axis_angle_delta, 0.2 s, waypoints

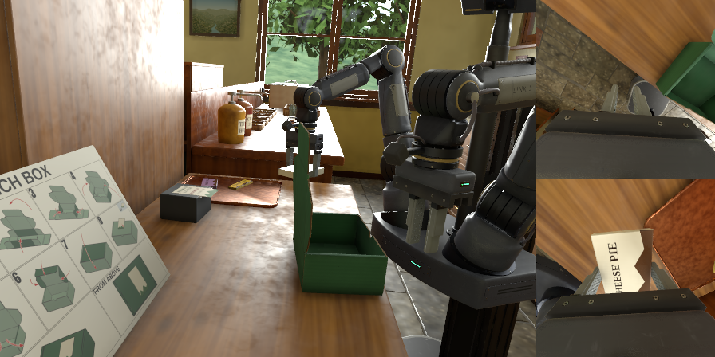R 386 -264 126, 0 0 -100, 55 -84 0, 85. L 460 385 177, -1 0 -100, 13 -99 0, 26. Base. Camera 881 853 419, -31 -91 -26, -95 31 5

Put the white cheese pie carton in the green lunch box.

right position: -2.8 4.7 0.1; rotation: 0.00 0.00 -1.00 11.0; gripper: 8.1
left position: 0.0 0.0 0.0
base: 0.0 0.0 0.0
